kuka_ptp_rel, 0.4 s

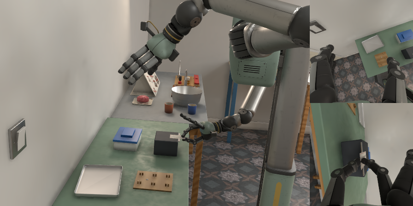R joints -25 43 -60 106 38 13 23, 304 -98 78, 84 49 -24, 25 4 97, 0, tips 0 -9 145, 23 102 129, 0 7 148, -23 102 130. L joints 68 121 -41 143 -64 14 -157, 378 437 495, 60 -5 -80, -22 -97 -11, 126, tips 0 76 145, 23 -74 147, 0 -74 147, -23 -74 147. Torso joints 932. Base. Camera 62 1489 754, 23 -92 -31, -96 -26 5

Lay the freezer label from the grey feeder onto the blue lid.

R: PTP_REL {A1 0.27, A2 0.71, A3 -0.58, A4 1.35, A5 0.59, A6 -0.99, A7 -0.70}
R: SET_thumb({thumb_x 0.0, thumb_y 8.3, thumb_z -5.0})
R: SET_index({index_x 0.0, index_y -7.4, index_z 6.5})
R: SET_middle({middle_x 0.0, middle_y -16.1, middle_z -9.4})
R: SET_ring({ring_x 0.0, ring_y -9.1, ring_z 7.7})
L: PTP_REL {A1 -0.01, A2 -0.01, A3 0.05, A4 0.03, A5 -0.02, A6 0.00, A7 0.04}
